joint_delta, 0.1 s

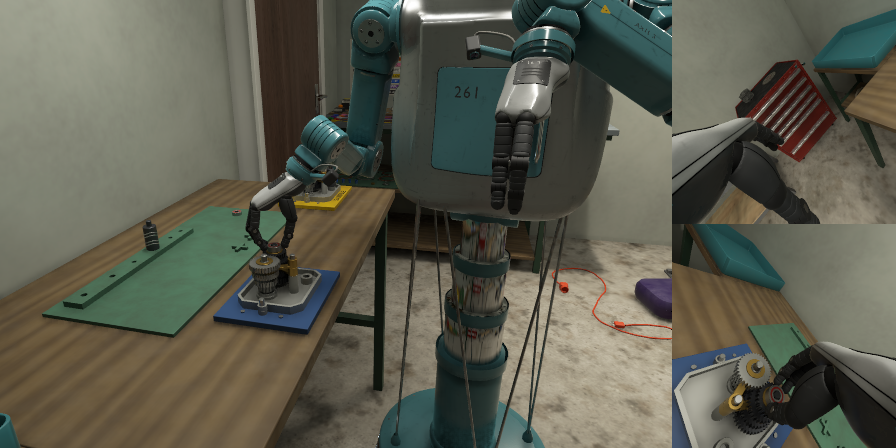R joints -16 12 2 134 -21 -96 57, 304 -360 108, 1 -1 -100, 52 -86 2, 24, tips 15 26 125, 24 66 126, 6 65 126. L joints 63 18 -54 115 32 -111 63, 468 66 316, 0 0 -100, -100 0 0, 96, tips 15 12 123, 21 -106 124, 4 -106 125. Torso joints 419. Base. Camera 1014 95 471, -85 -38 -37, -40 91 -2

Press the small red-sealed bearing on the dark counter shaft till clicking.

R513513529518528475476504t500498500i500503500m500502500 L500499500499500500500500 B500500500
